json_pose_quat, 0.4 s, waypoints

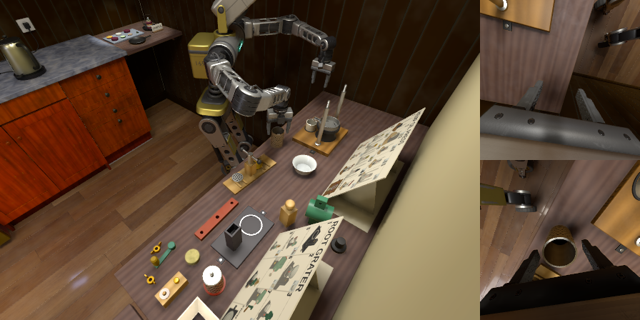R 329 -225 85, 0 0 -100, 97 26 0, 82. L 524 131 163, 0 1 -100, -87 50 1, 65. Base. Camera 341 -1164 846, -15 68 -72, 98 18 -4
{"right": {"position": [0.329, -0.225, 0.085], "rotation": [0.000, -0.610, -0.792, 0.001], "gripper": 0.082}, "left": {"position": [0.524, 0.131, 0.163], "rotation": [0.000, -0.501, 0.866, 0.003], "gripper": 0.065}, "base": [0.000, 0.000, 0.000]}

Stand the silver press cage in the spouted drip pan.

{"right": {"position": [0.329, -0.224, 0.075], "rotation": [0.000, -0.610, -0.793, 0.000]}}
